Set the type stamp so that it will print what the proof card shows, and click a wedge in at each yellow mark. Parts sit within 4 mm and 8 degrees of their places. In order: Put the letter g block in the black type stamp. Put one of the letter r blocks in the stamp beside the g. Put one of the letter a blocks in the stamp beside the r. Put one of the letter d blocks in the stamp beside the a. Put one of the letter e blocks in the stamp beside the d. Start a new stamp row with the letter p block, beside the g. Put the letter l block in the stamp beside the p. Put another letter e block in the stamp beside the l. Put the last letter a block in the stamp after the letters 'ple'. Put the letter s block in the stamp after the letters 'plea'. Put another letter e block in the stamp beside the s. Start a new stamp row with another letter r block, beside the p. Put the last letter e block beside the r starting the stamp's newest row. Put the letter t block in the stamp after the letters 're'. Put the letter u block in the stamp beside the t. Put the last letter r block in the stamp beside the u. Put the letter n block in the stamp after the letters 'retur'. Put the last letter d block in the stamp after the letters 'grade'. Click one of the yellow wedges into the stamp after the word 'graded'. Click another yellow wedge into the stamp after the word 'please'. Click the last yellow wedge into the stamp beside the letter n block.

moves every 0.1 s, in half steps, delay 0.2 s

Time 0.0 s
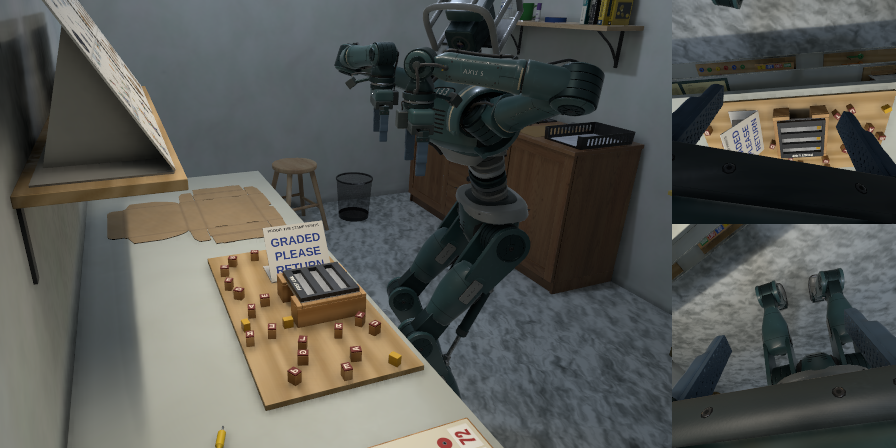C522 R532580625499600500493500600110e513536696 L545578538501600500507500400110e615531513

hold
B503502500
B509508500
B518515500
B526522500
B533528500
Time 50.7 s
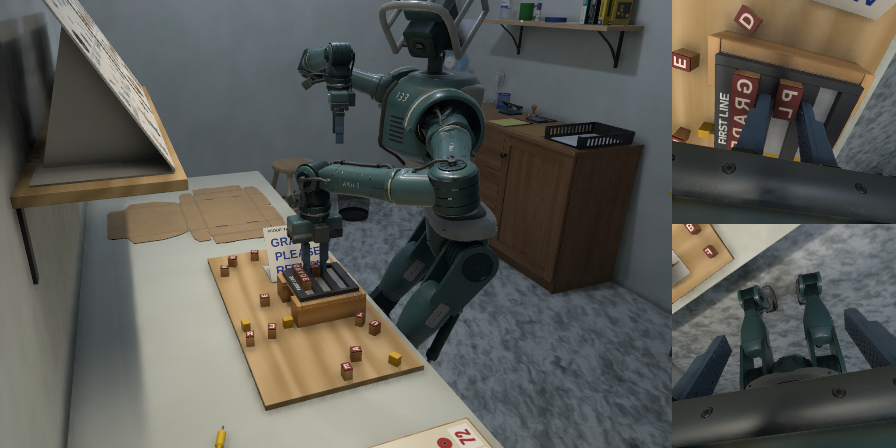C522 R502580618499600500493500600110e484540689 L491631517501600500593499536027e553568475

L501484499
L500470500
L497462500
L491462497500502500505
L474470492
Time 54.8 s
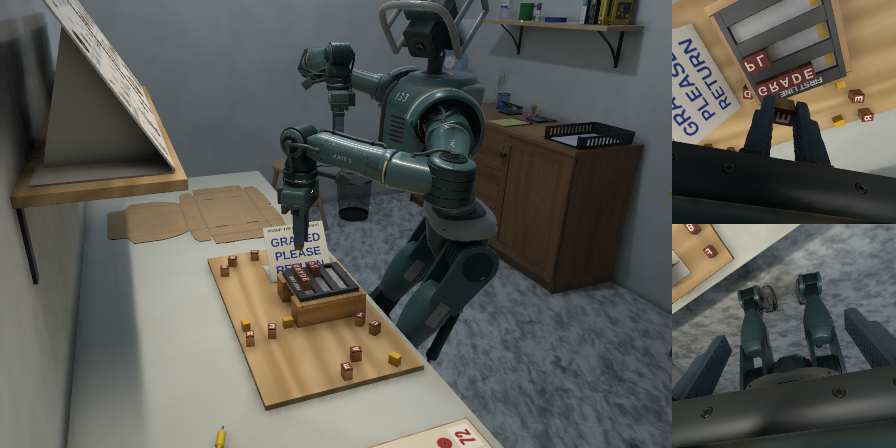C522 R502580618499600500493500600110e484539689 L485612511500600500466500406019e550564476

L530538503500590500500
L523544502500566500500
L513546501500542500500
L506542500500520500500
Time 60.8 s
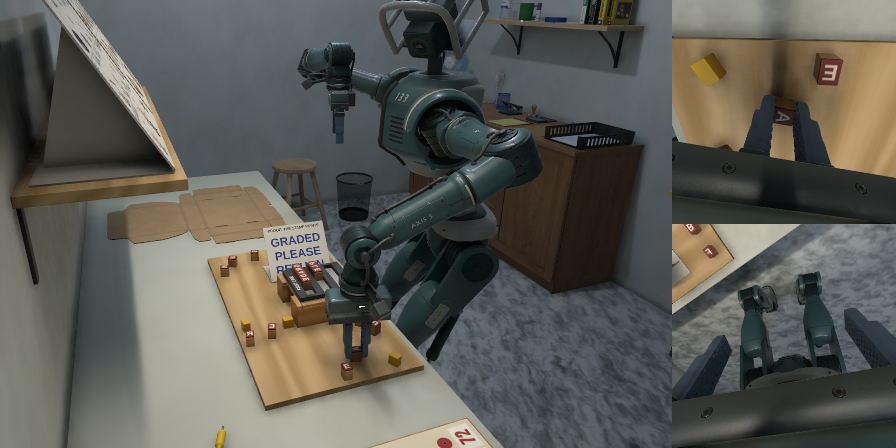C522 R502580618499600500493500600110e484540689 L512644460500600501401500484019e576554476

L477452569501492499500
L470448582501490499500
L468448590500488500500
L468452593500488500500
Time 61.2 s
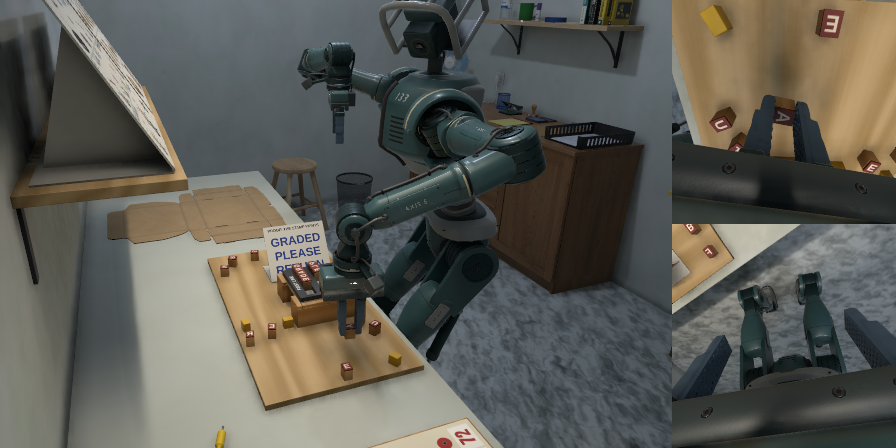C522 R502580618499600500493500600110e484540689 L508636470500600500402500480019e578553476

L467456595501488499500
L467468592501488499500
L468480587500490500500
L474496575500492500500
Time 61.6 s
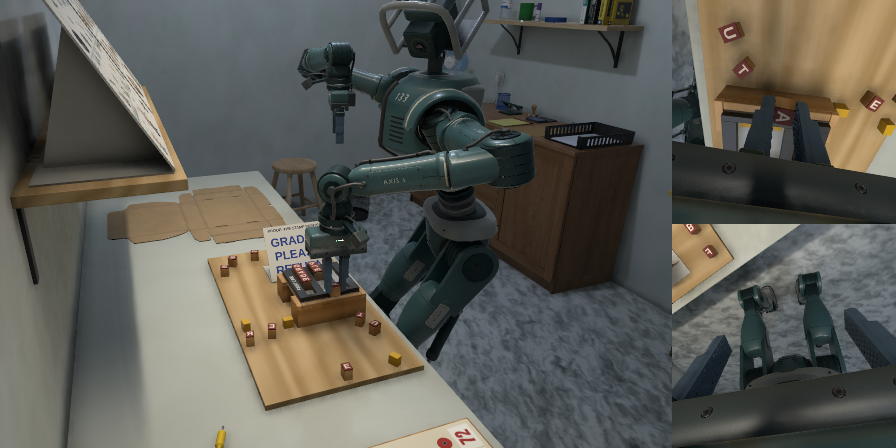C522 R502580618499600500493500600110e484540689 L501625490501600500404501471019e573555475

L481510556501492501500
L490524532
L496530513
L499520504
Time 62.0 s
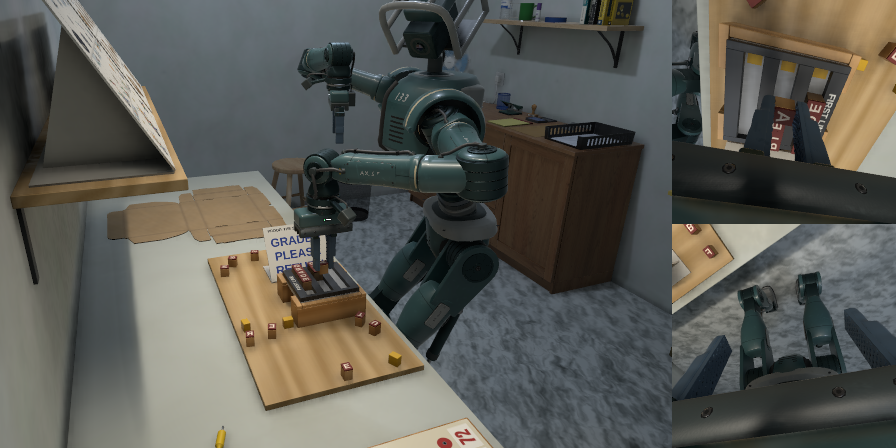C522 R502580618499600500493500600110e484540689 L495623506500600500407500464019e563561474

hold
L500502500
hold
hold
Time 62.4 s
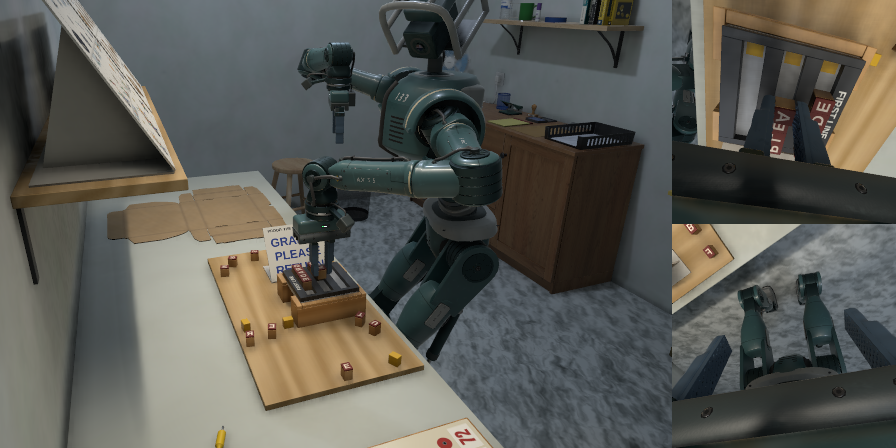C522 R502580618499600500493500600110e484540689 L495627508500600501407500464019e562563474

L499502501
L497504503
L497508503
L500510503
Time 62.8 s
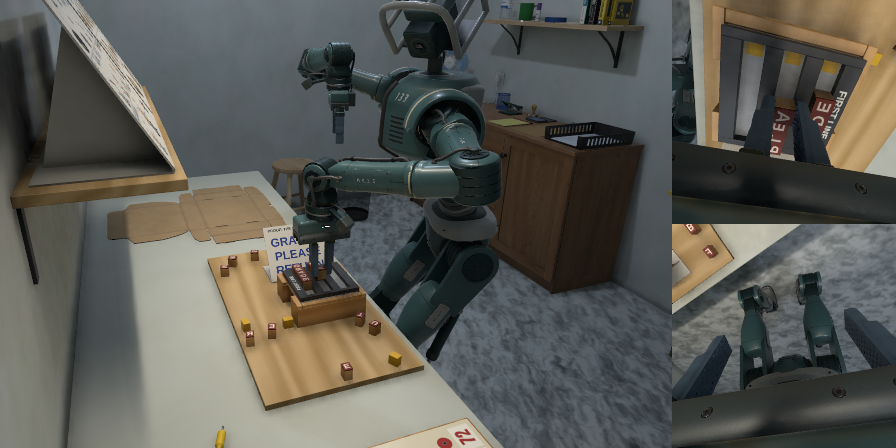C522 R502580618499600500493500600110e484540689 L495628508500600501407500464019e561563474

L500510503
L499512504
L499510504
L499508501
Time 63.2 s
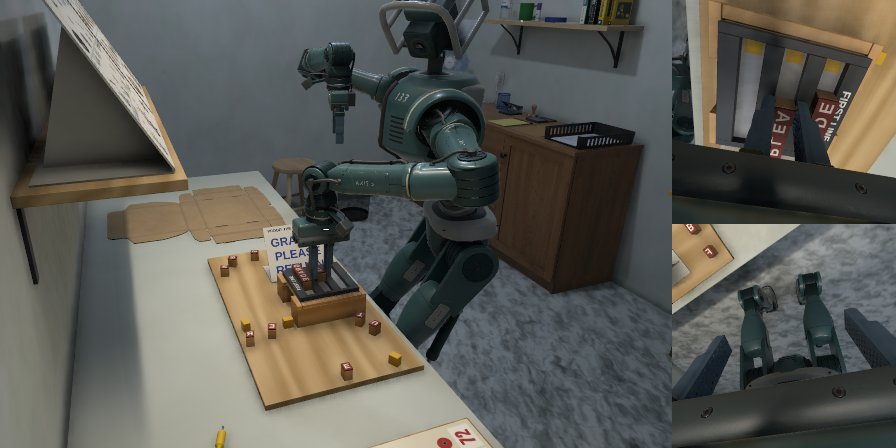C522 R502580618499600500493500600110e484540689 L495630509500600500407500464019e561563474

hold
hold
hold
L500502500499500499510
L500502500499500499508
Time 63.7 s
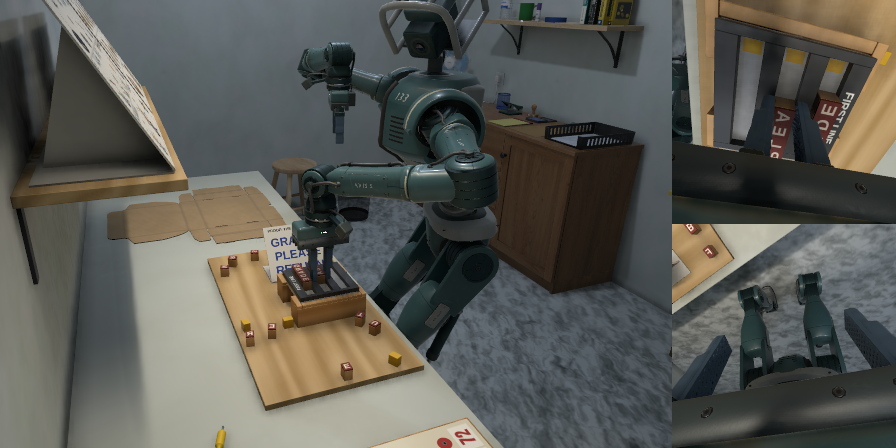C522 R502580618499600500493500600110e484540689 L494631509500600501407500464019e560564474

hold
hold
L500488500
L500470500
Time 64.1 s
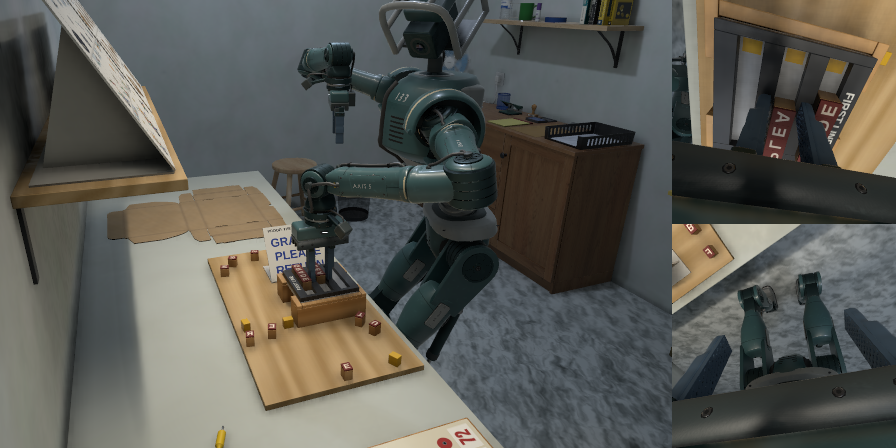C522 R502580618499600500493500600110e484540689 L494632509501600500407501464027e559564474

L497454506500492500500
L491448513500480500500
L478444526500460500505e470502500
L465446544500436500500e446510505
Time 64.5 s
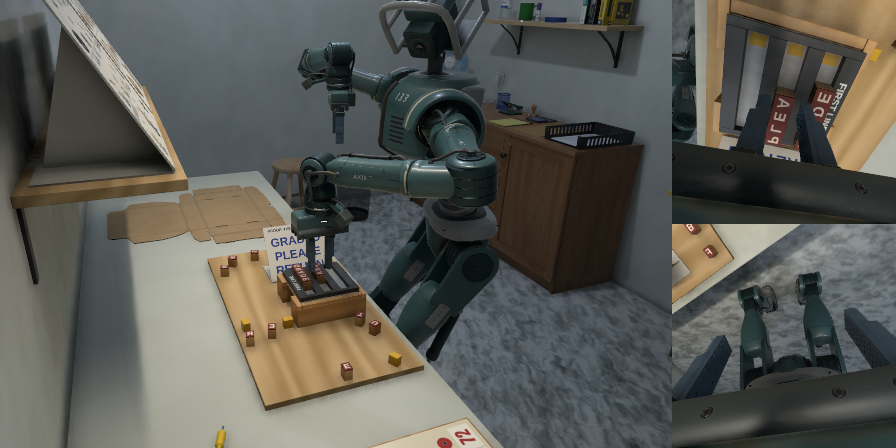C522 R502580618499600500493500600110e484540689 L494624510501600500409501460027e560563474

L454448558500414500500e424514511
L449452564500400500500e409518522
L446458567500396500500
L447464568500394500500
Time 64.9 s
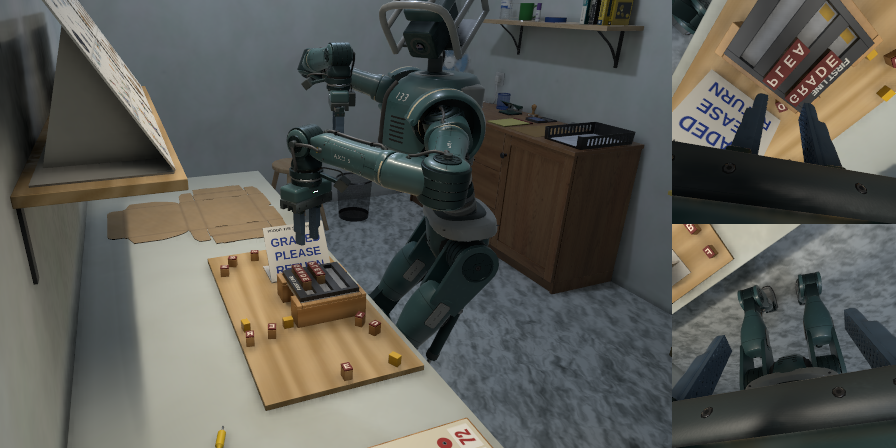C522 R502580618499600500493500600110e484540689 L486612520501600500442500419032e548565476

L446474570501392501500
L444484569501394501500
L444496569500394500500e425492545
L446510567500394500500e434484545
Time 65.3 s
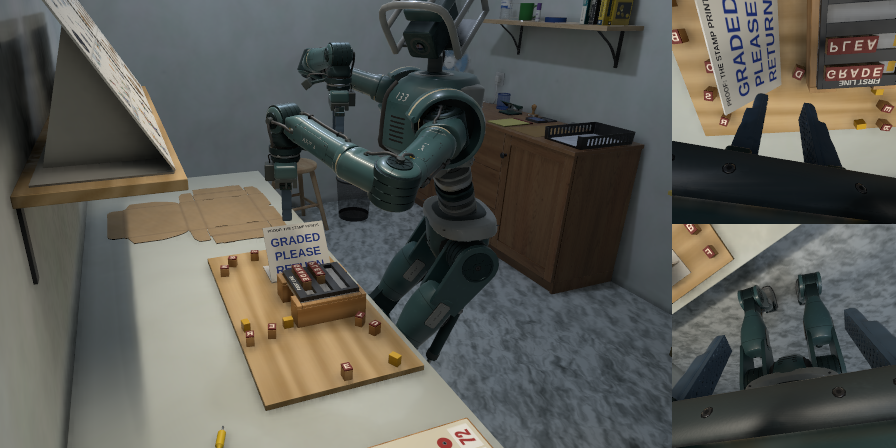C522 R502580618499600500493500600110e484540689 L473605535501600500519500402032e528569483

L446528570499392501500
L446546570499392501500
L449564564501398501500
L453582560501406501500
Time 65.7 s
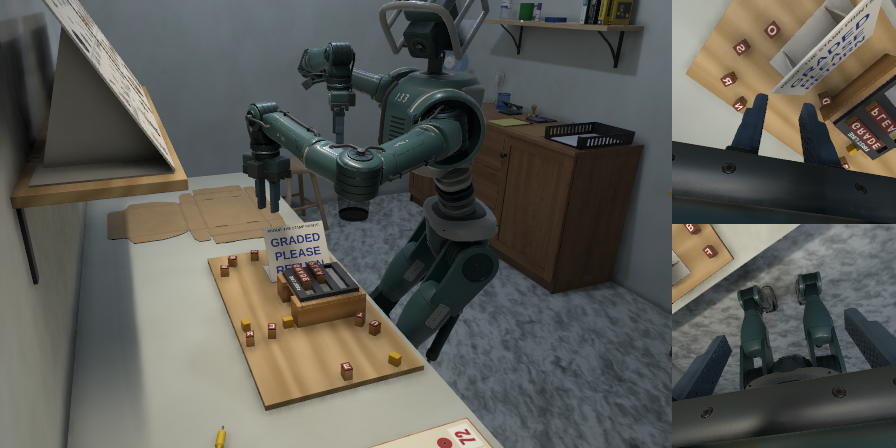C522 R502580618499600500493500600110e484540689 L461609551501600499584499446032e512568495

L464592548500424503500
L476596532500450503500
L488586516501472501500
L495564506
